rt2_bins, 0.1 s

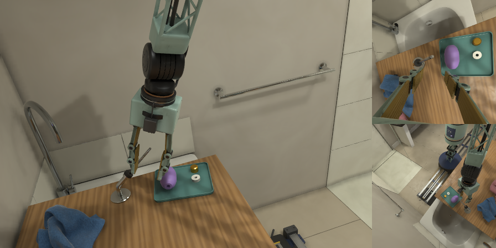R 769 562 119, 14 28 -95, -39 -87 -31, 68. Base. Camera 46 563 638, 86 -16 -48, -26 -96 -14

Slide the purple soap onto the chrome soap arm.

0 128 124 127 121 122 132 156 128 128 128
